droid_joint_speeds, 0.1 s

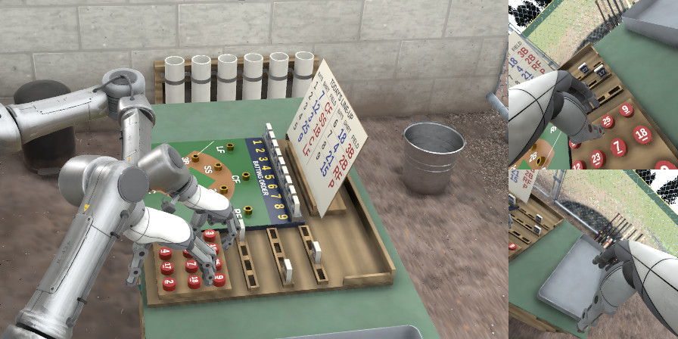R joints 83 88 -35 111 -88 97 -135, 492 -302 1190, 0 0 -100, 100 0 0, 104, tips 9 -10 133, 25 112 135, 7 113 135, -11 113 131. L joints 83 46 -75 123 53 -89 95, 619 41 950, 0 0 -100, -100 0 0, 34, tips 14 -26 134, 26 -76 135, 7 -76 135, -11 -43 71. Torso joints 620. Base. Camera 424 -1216 2039, 18 80 -57, 98 -18 5

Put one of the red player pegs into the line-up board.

[-0.01, -0.06, -0.04, -0.07, -0.05, -0.01, -0.04, 0.00, 0.000, 0.000, 0.000, 0.000, 0.000, 0.000, 0.000, 0.000, 0.000, 0.000, 0.000, 0.000, -0.02, -0.02, -0.01, -0.10, 0.00, 0.06, -0.06, 0.67, 0.000, 0.000, 0.000, 0.000, 0.000, 0.000, 0.000, 0.000, 0.000, 0.000, 0.000, 0.000, 0.000, -0.172, 0.000, 0.00]
